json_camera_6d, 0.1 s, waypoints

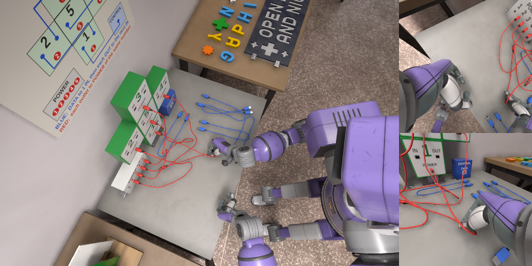R 47 94 1121, -45 47 76, -34 -88 34, 0, tips 20 39 126, 17 49 125, 6 45 63, -10 42 56. L 108 260 975, 8 -55 83, 52 -68 -51, 12, tips 17 -28 107, 17 -66 108, 6 -44 74, -10 -40 66. Base. Camera 1094, -1 -36 -93
{"right": {"position": [0.047, 0.094, 1.121], "rotation": [-0.828, 0.110, -0.550, -0.341, -0.877, 0.339], "gripper": 0.000, "thumb": [0.020, 0.039, 0.126], "index": [0.017, 0.049, 0.125], "middle": [0.006, 0.045, 0.063], "ring": [-0.010, 0.042, 0.056]}, "left": {"position": [0.108, 0.260, 0.975], "rotation": [-0.847, -0.476, -0.234, 0.524, -0.682, -0.510], "gripper": 0.012, "thumb": [0.017, -0.028, 0.107], "index": [0.017, -0.066, 0.108], "middle": [0.006, -0.044, 0.074], "ring": [-0.010, -0.040, 0.066]}, "base": [0.000, 0.000, 0.000]}

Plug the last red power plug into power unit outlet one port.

{"right": {"position": [0.087, 0.078, 1.133], "rotation": [-0.819, 0.156, -0.553, -0.387, -0.861, 0.331], "gripper": 0.000, "thumb": [0.016, 0.054, 0.121], "index": [0.019, 0.039, 0.121], "middle": [0.006, 0.045, 0.063], "ring": [-0.010, 0.042, 0.056]}, "left": {"position": [0.107, 0.260, 0.974], "rotation": [-0.853, -0.465, -0.238, 0.517, -0.690, -0.507], "gripper": 0.013, "thumb": [0.017, -0.027, 0.107], "index": [0.018, -0.066, 0.108], "middle": [0.006, -0.044, 0.074], "ring": [-0.010, -0.040, 0.065]}, "base": [0.000, 0.000, 0.000]}
